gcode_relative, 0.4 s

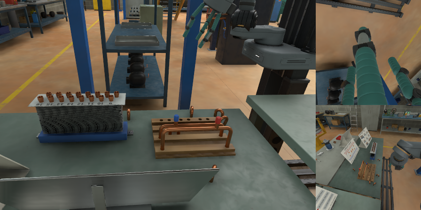R 501 175 302, 38 -20 -90, 54 84 4, 76. Base. Camera 745 1053 483, -10 -86 -49, -100 9 3

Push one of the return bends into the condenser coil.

G91 G1 X-37.9 Y53.8 Z-63.9 A5.9 B0.2 C-2.1 S36.1
